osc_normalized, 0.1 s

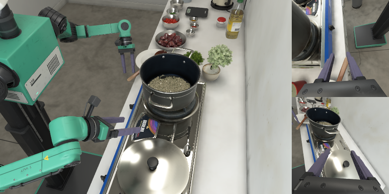R 483 -125 343, 51 64 -57, 85 -49 21, 70. L 313 365 128, 20 -51 -84, -97 -2 -22, 40. Camera 678 -569 988, -19 65 -73, 97 25 -3

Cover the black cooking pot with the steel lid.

[0.068, -0.052, -0.109, 0.023, 0.032, -0.100, -0.75, 0.004, -0.063, 0.036, -0.048, 0.051, 0.088, 0.01]
